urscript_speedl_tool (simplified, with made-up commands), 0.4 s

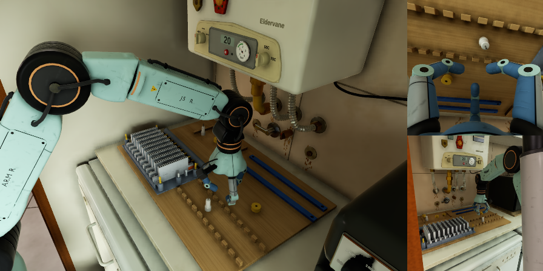R 65 529 556, 0 100 0, -22 0 98, 43, tips 0 -29 132, 26 15 132, -25 14 133. Base. Camera 580, 1 53 85, 100 -1 0

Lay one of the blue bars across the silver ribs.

speedl(in_tool([-0.213, 0.035, 0.045, 0.00, 0.02, 0.15]), a=5)
rq_move(178)
set_thumb([0.000, 0.000, 0.000])
set_index([0.000, 0.000, 0.000])
set_middle([0.000, 0.000, 0.000])
set_base([0.000, 0.000, 0.000])
